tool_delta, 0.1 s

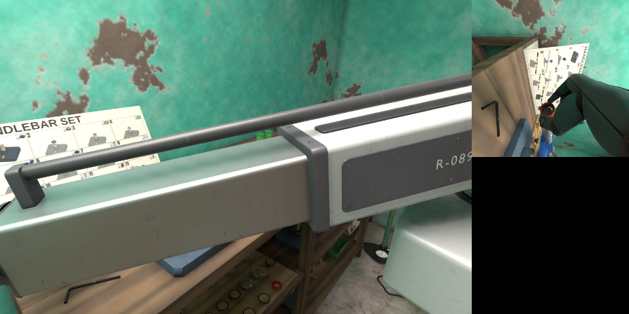R -310 311 404, 44 60 67, -75 -17 64, 10, tips 16 26 122, 15 69 123, 7 34 77, -8 30 70, -17 31 62. Base. Camera 433, 1 36 93, 100 -2 0

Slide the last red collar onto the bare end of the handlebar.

R499501504500500500490t500504499i501496499m500500500r500500499l501500501 B500500500
